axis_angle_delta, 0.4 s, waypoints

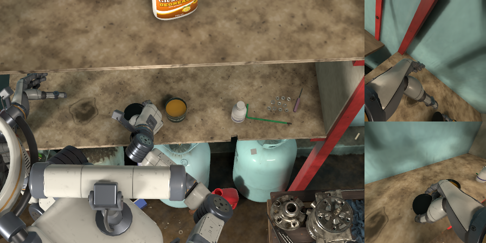R 349 267 47, 0 60 -80, 100 -1 -1, 47, tips 15 5 126, 16 89 127, 6 44 64, -10 42 57, -22 41 52. L 221 449 197, 89 -29 -36, -19 -94 29, 96, tips 15 12 123, 21 -106 124, 4 -106 125, -13 -107 122, -28 -104 102. Camera -93 -308 1720, 29 25 -92, 67 -74 1

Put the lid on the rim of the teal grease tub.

right position: 3.2 -4.7 3.8; rotation: 0.01 -0.02 -1.00 5.7; gripper: 3.2; thumb: 0.1 0.9 0.0; index: 0.0 -0.9 0.0; middle: 0.0 0.1 -0.1; ring: 0.0 0.1 -0.1; little: 0.0 0.1 -0.1
left position: 0.0 0.0 0.0
